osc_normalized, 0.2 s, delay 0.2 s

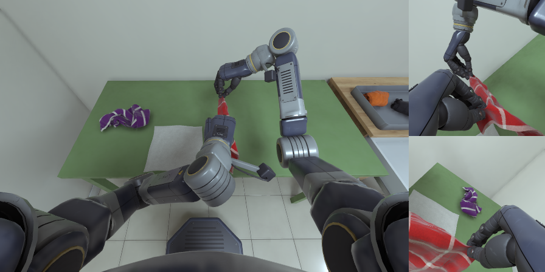R 564 -68 1087, 3 20 -98, 13 97 21, 0, tips 15 40 125, 22 51 126, 8 51 127, -13 47 122, -28 49 109. L 377 -65 1088, 42 -9 -90, -89 18 -43, 0, tips 14 -43 125, 21 -54 127, 4 -53 126, -13 -47 122, -28 -49 110. Base. Head 0 56. Camera 105 -1 1490, 56 0 -83, 0 -100 0

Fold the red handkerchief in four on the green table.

[-0.001, -0.011, -0.053, 0.012, 0.005, 0.014, 1.00, 0.000, 0.000, 0.000, 0.000, 0.000, 0.000, 0.000, 0.000, 0.000, 0.000, 0.000, 0.000, 0.000, 0.000, 0.000, 0.001, -0.014, -0.053, 0.000, 0.000, 0.000, 1.00, 0.000, 0.000, 0.000, 0.000, 0.000, 0.000, 0.000, 0.000, 0.000, 0.000, 0.000, 0.000, 0.000, 0.000, 0.000, 0.000, 0.000, 0.000, 0.000, 0.000]
